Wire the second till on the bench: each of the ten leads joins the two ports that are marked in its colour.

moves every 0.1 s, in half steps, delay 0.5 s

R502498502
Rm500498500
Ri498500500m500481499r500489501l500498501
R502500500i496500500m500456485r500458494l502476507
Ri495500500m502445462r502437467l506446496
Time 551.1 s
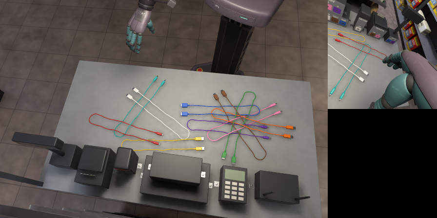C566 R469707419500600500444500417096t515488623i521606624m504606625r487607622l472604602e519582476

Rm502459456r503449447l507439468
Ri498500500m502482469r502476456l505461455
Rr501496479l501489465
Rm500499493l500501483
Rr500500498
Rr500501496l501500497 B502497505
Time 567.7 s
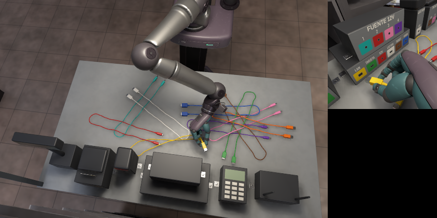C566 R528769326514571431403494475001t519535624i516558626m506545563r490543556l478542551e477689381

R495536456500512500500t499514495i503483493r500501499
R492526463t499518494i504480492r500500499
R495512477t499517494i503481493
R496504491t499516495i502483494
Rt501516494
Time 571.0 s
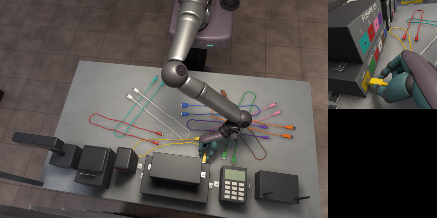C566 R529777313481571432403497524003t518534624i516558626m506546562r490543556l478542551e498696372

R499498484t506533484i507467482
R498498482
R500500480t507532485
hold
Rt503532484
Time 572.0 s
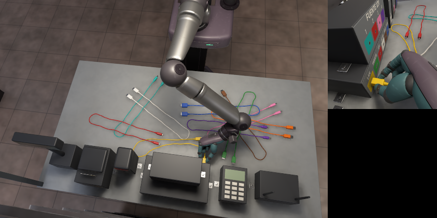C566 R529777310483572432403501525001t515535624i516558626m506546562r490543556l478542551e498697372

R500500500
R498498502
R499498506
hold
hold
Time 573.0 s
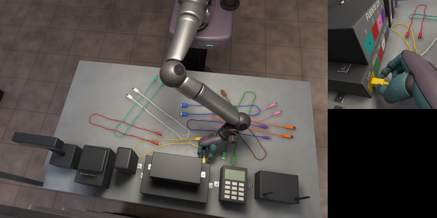C566 R528777310484571432403501524001t515536624i516559626m506546562r490543556l478542551e497696372

Rt500501500i500499500r501500501l500500501
Rt500498500i500502500
Rt500496500i500504500
Rt500490500i500509499m500500502r500499502l501500501
Rt500492500i499509499m500497504r500498504l501498505
Ri499505499m500498508l500499503
Rm500498508r500497504l500498506
R498488511i500499500m500500506r500498504
R501472524m500501503l501499504e486488503
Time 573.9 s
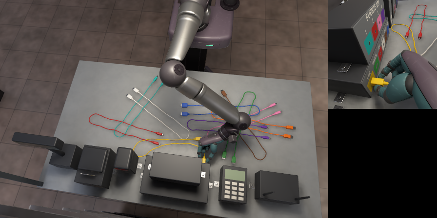C566 R529777310484571432403501524007t515532624i516563626m506546562r490543556l478542551e497696372

R515458542m500500502r500500502e490482502
R535452558500502502500m500500502r500500502
R563460562501506504500l500500501e562454484
R592480558501508506500r500501501e611448476
R607498550502510508500r499501501e644456477
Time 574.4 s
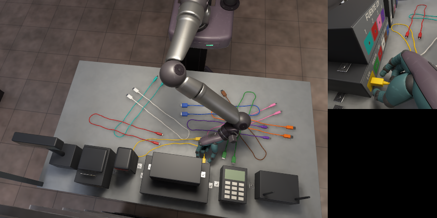C566 R529776310484571432403501524016t515525624i515570625m507543572r491539563l478539558e497695372

R605512541502510508500e650472486
R589518532501510506500e632484496
R569516524501508504500e611488503
R545512517e575494504
R523506511
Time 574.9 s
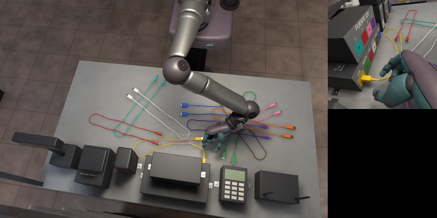C566 R540769322480571433404499527016t515525624i515569625m507543574r491540565l479539560e510687370

hold
hold
hold
R494506489500502500500
R489516476
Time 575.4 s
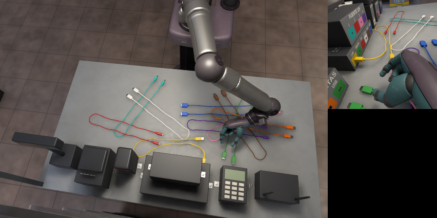C566 R556773328474571434406495533016t515525624i515569625m507543574r490540566l478539560e531684370

R484526463
R481532459
R485536467
R487538478500500502500
R494532489
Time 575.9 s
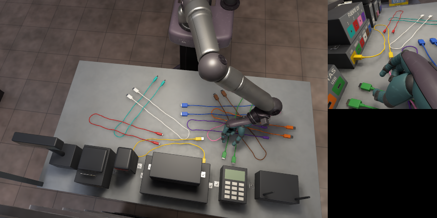C566 R556774327473571435406495533016t515525624i515569625m507543574r490540566l478539560e532685370

R497526495
R498514498
hold
hold
hold
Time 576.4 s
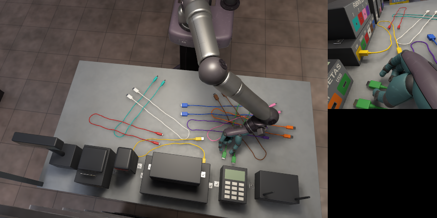C566 R554781320472571435406494534016t515525624i515569625m507543574r490540566l478539560e533692369

Rt499503500i500496500
R498502502
Ri500495500
Rt498503500i500495500
Ri500495500
Rt497503500i500495500
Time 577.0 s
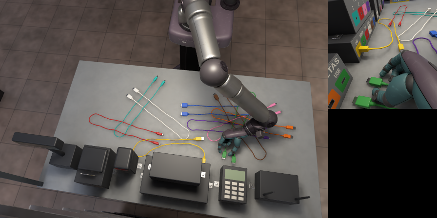C566 R553784319472571435406494534015t517525624i515569625m507543574r490540566l478539560e534693370

Rt497504500i500495500
R497500503i500495500
Rt497504500
Rt498508498i502491497m500500499r500500499l501500499
Rt499518494i503482493m500500497r500500497l501500497
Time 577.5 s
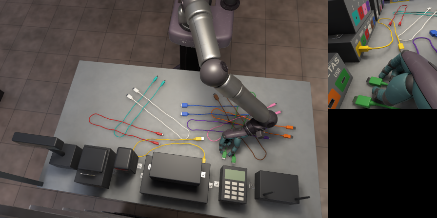C566 R554784319472571435406494534009t518528624i515562625m507543574r490540566l478539560e534693370

Rt500525491i505476489
R497494503m500500497r500500497l501500497
R497480503m500500497r500500497l501500497
R498464502t499520493i504480492m500500497
R498448502t499513496i502487495m500500497r500500497l500500498
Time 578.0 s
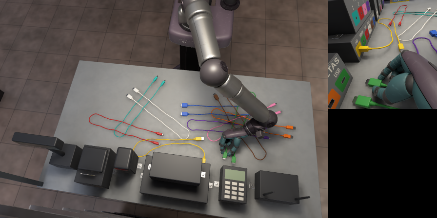C566 R554784319472571435406494534005t518530625i516557626m507543574r490540565l479539559e534693369

R498444502t499511497i501489496m500500497r500501497l500500498
R498448502m500500497l500501498
R498462502i501488496m500500497r500501498l500501498
R498478500m500500497r500501498
hold
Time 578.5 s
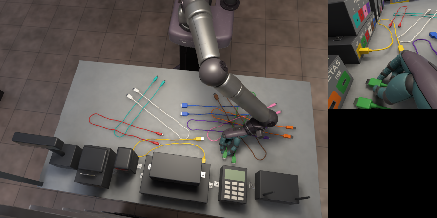C566 R553780319472571435406494534004t516531624i519557626m507543569r490540561l479539555e533690369

R498496502m500501498r500501499l500501499
hold
hold
R479496507500500498500t500514496i502486495m500501500r499502499
R456492514500498498500t500517495i503483494
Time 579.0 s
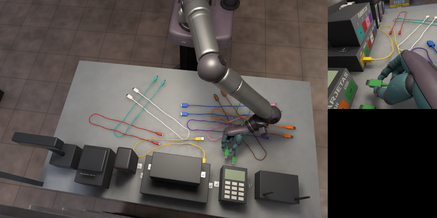C566 R553772319472571435406494534005t515530624i516558626m507543564r490541557l478540552e531684370

R430488519497496497500
R411488523497496497500i503483493
R395488527499494494500t502517495
R384490529499494494500e397460516
R382500522499494494500e402466519
R391512507e418482518
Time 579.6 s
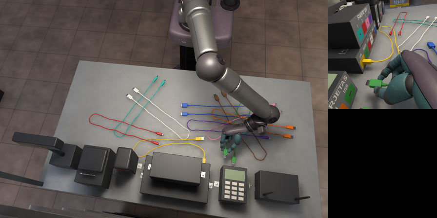C566 R549772320473571435406495533005t514531624i516557626m507545563r490543556l478541551e526681370

R419526483500496498500
R448536468500498498500
R474534463
R487524466
R493512479t501518494
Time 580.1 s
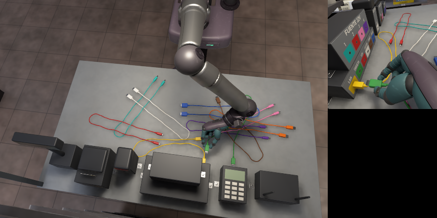C566 R527770324479571433404499529005t514530624i516557625m507545563r489543556l478541551e506673373

hold
hold
hold
R498498498500500498500
R497498495499502496500
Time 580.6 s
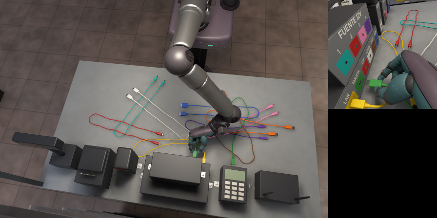C566 R518777318480571432404500528005t514530624i516557625m507545563r489543556l478541551e503677372

R496496493499504496500
R496496493499504496500
R496498493499502496500
R496498493
R497498495
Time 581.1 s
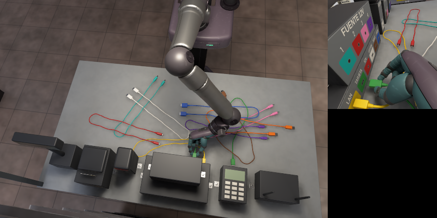C566 R518777317480571432404500528005t514531624i516557625m507545563r489543556l478541551e503677372

R497498495
R497498495
R497500495500500498500
R497500495t502521493i504479491
Rt503524491i505476489
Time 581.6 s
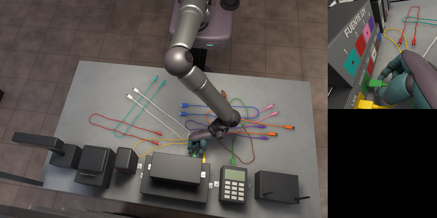C566 R517777315481571432405503530005t514531624i516557625m507545563r489543556l478541551e502678372

Rt503527490i505473487
Rt504530488i506470485
Rt505533485i506467482
Rt506534485i507466481
R500498498
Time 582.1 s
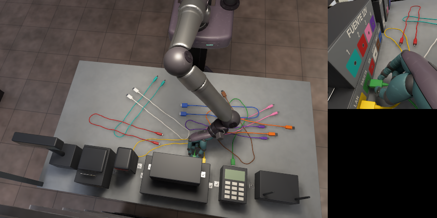C566 R517777314481571433405504530004t513531624i516557626m507545563r489543556l478541551e502678372

R502498500
R503498497
R503498493500500498500
R502500491499498496500
R501500487499498494500
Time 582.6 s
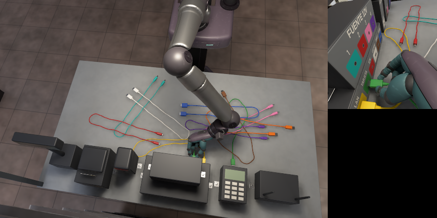C566 R517777314481571433405504530003t511532624i516557626m507545563r489543556l478541551e502678372

R503500485498498492500
R502500483
R503500485499500494500t511533485
R503498485
R503498485
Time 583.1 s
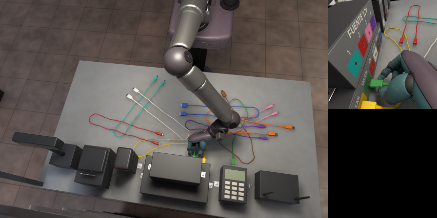C566 R517777313482572433405505530003t511533624i516557626m507545563r489543556l478541551e502678372

R503498485
R503500485
hold
Rt511532486
R504498491
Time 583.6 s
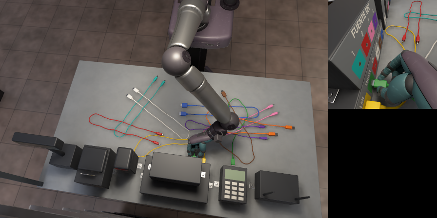C566 R517777311484572433405508531003t509533623i516558626m507545563r489543556l478541551e501678373

hold
hold
R501498496
R498498500
R498498502t512532485
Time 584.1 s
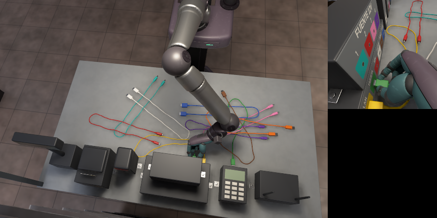C566 R517777310484572433405508531002t510534623i516558626m507545563r489543556l478541551e501678373

hold
R500498500498498500500
hold
hold
hold
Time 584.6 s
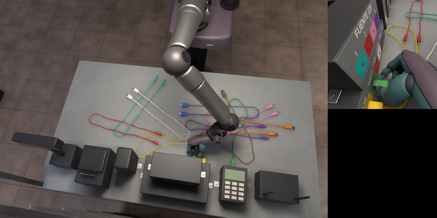C566 R517777310485572433405509531003t511533623i516558626m507545563r489543556l478541551e501678373

Rt506517495i503481493
Rt500501500i500499500
Rt500498500i500502500
Rt501496500i500504500
Rt502491500i499511499m500500502r500499502l500500502
Rt503490500i499511499m500498506r501497503l500499504
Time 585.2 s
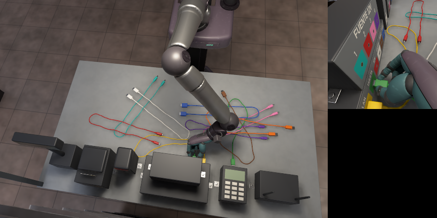C566 R517777311485572432405508530003t511533624i516558626m507545563r489543556l478541551e500677373

Rt503496500i500507499m500499504r500499505l500499503
Ri500501500m499499507r500499503l501498505
R499498506m499500506r500501505l501500503
R499500515500498502500r500499505
R501502522501494504500l500500502
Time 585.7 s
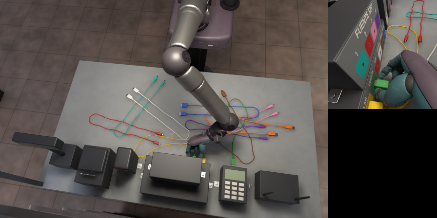C566 R517777310485572432405509530017t512524624i515568625m507545565r490542558l478541553e500677373

R502502528500490508500m500500502r500500502
R504504530500488510500r500500501
R504504528501488512500t501500501l501500501
R503504522500490510500
R501502514
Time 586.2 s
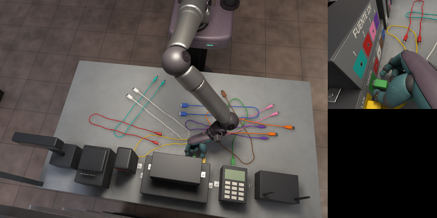C566 R517777312485572432404508529017t514524624i515570625m506544573r490540565l478540558e500677373

hold
hold
hold
R501502504
R503504503
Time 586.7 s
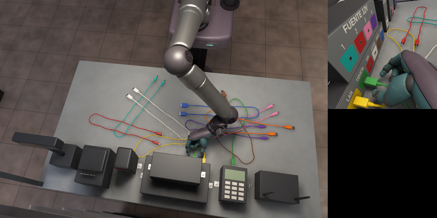C566 R518778317486571431402501521017t515524625i515570625m506543574r490540566l479540559e502677372

hold
hold
R498500502
hold
hold
Rt500506500i500495500
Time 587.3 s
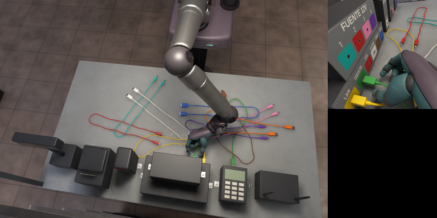C566 R518779317485571431402500521017t515524625i515570625m506543574r490540566l479540559e503677372

hold
Rt500506500i500495500
Rt500505500i500494500
Rt500505500i500495500
Rt500505500i501494500
Rt500506500i501494500
Rt500506500i501494500
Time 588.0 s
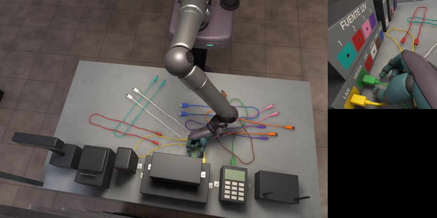C566 R518779317485571431402500521009t515529625i515565626m506543574r490540566l479540559e503677372

Rt499506500i500494500
Rt500500499i501494499
Rt501509497i501491497m500500499
Rt502517494i503485494m500500497r500500497l500500498
Rt502523492i503481492
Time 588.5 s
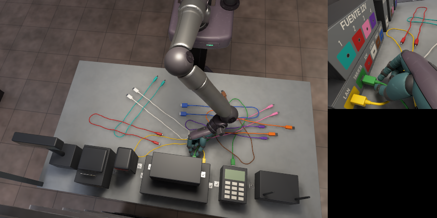C566 R518779317485571431402500521000t515537625i516557626m506543574r490540566l479540559e503677372

Rm500500497r500500497l501500497
Rm500500497r500500497
Rm500500497l501501498
Rm500500497r500500497l500500498
R497496497
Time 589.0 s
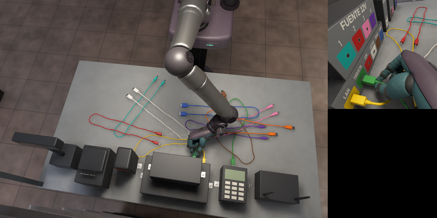C566 R518779317485571431402500521000t515539625i518554626m506543572r490540564l479540558e503677372

R497494495m500500497r500501497l500500498
R496494491
R499496488m500500497r500501497l500501498
R499498486
R501498484m500501498r500501498l500501498
R502498481498498500500
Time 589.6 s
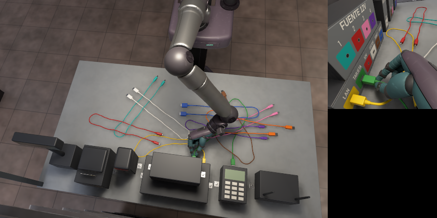C566 R518779317485571431402500521000t515540625i519555626m506544567r490540559l479540554e503677372

R502498479
R503498477
R503498475498498500500m500501499r499501500
R502498473
R502498471
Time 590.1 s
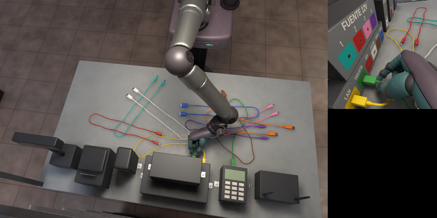C566 R518779316485571431402500521000t513540624i519555627m506544564r490542556l478541551e503677372

R501498469
R501496467
hold
R499496467
hold
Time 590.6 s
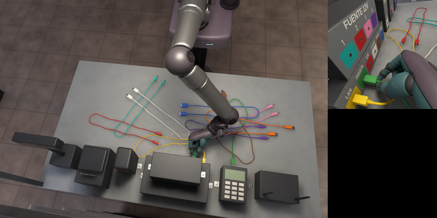C566 R518779316484572432402500522000t513541624i518556627m506545563r490543556l478541551e504678372

R500500471
hold
hold
R500498469
R497498468
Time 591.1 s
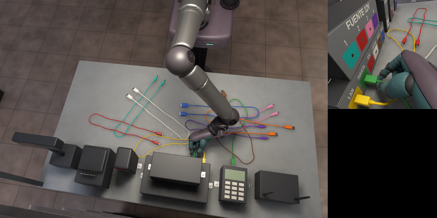C566 R518779315484572432402499522000t513541624i518557627m506546563r490543556l478541551e504678372

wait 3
R498498474
R500498480
R499500484
R500500490
R499500494
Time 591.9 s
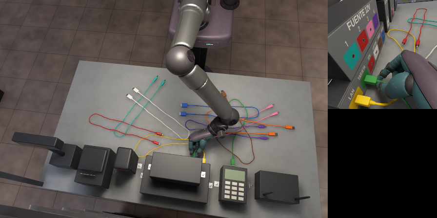C566 R518778315484572432402499522000t513541624i518557627m506546563r490543556l478541551e504678372

R500500498
R501500504
R499500506e494502501
R499500506e494502501
Re494502501
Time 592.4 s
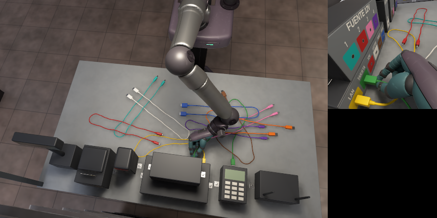C566 R518778315485571432402500522000t513541624i519556627m506546563r490543556l478541551e504677372

hold
R501498504
hold
hold
Rt502516494i500481492m500499501
